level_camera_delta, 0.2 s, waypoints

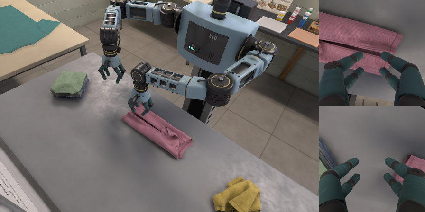R -177 651 764, -1 100 -2, 96 1 -29, 49, tips 18 -33 131, 19 33 131, -19 33 131, -19 -33 131. L -31 720 623, -1 100 -2, -92 0 40, 33, tips 18 25 131, 19 -24 131, -19 -25 131, -19 24 131. Base. Camera 787, 6 74 67, 100 -9 0

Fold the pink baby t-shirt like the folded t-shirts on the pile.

R489501510501514499501t500500500i500500500m500500500r500500500 L480513511501517500501t500500500i500500500m500500500r500500500 B500500500
